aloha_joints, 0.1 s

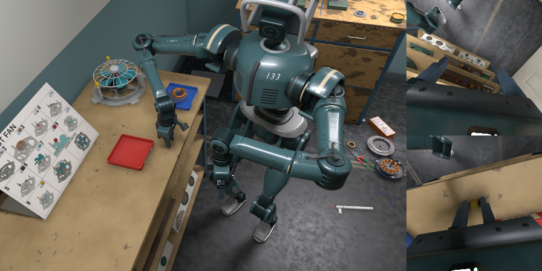R joints 79 64 -101 126 -107 76 -52, 345 -248 15, 1 0 -100, 90 43 0, 27. L joints 95 32 -92 106 -86 89 -157, 425 94 145, -1 0 -100, 78 63 -1, 110. Torso joints 419. Base. Camera 910 463 1065, -49 -45 -75, -66 75 -2
[1.654, 0.558, -1.610, 1.847, -1.495, 1.558, -2.745, 1.00, 1.380, 1.119, -1.767, 2.191, -1.865, 1.322, -0.899, 0.24, 0.419, 0.000, 0.000, 0.000]

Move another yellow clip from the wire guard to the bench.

[1.655, 0.558, -1.610, 1.846, -1.494, 1.558, -2.746, 1.00, 1.385, 1.124, -1.764, 2.196, -1.859, 1.326, -0.902, 0.24, 0.420, 0.000, 0.000, 0.000]
